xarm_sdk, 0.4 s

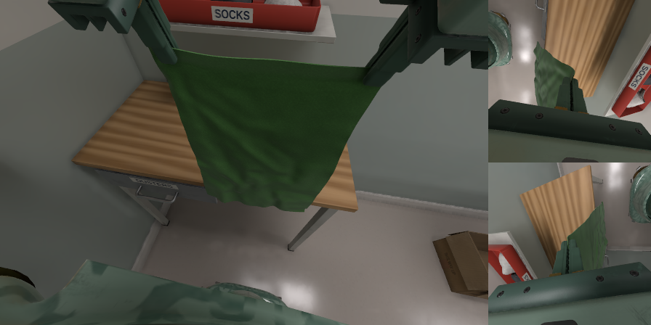R 383 -88 1197, 41 -1 -91, -91 0 -41, 2. L 382 155 1198, 40 0 -92, 92 0 40, 2. Base. Head 11 54. Camera 163 15 1301, 57 12 -81, 20 -98 0
right.set_servo_cartesian([383.0, -87.7, 1197.3, -155.8, -0.4, -90.4])
right.set_gripper_position(15)
left.set_servo_cartesian([382.2, 155.1, 1198.4, 156.5, 0.1, 90.3])
left.set_gripper_position(15)
base.move(0.0, 0.0, 0.0)
head.move(11.4, 54.4)

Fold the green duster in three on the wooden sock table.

right.set_servo_cartesian([383.0, -88.6, 1197.0, -155.9, -0.5, -90.5])
right.set_gripper_position(26)
left.set_servo_cartesian([382.4, 155.4, 1198.1, 156.6, 0.0, 90.3])
left.set_gripper_position(27)
base.move(-0.2, -0.1, 0.0)
